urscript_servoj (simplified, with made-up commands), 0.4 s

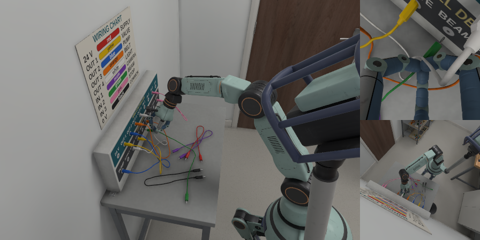R joints 11 19 77 32 59 41, 614 -10 78, 33 36 -87, 44 -88 -19, 0, tips 0 -6 134, 9 4 131, -3 7 135. Torso joints 89. Base. Camera 131 664 829, 35 -68 -64, -89 -45 -2
servoj([0.1998, 0.3320, 1.3408, 0.5592, 1.0321, 0.7189])
rq_move(255)
set_thumb([0.000, -0.006, 0.134])
set_index([0.009, 0.004, 0.131])
set_middle([-0.003, 0.007, 0.135])
set_torso([0.089])
set_base([0.000, 0.000, 0.0000])

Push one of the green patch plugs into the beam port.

servoj([0.2063, 0.3338, 1.3521, 0.6154, 1.0024, 0.6323])
set_thumb([0.000, 0.000, 0.130])
set_index([0.007, 0.004, 0.130])
set_middle([0.002, -0.001, 0.129])
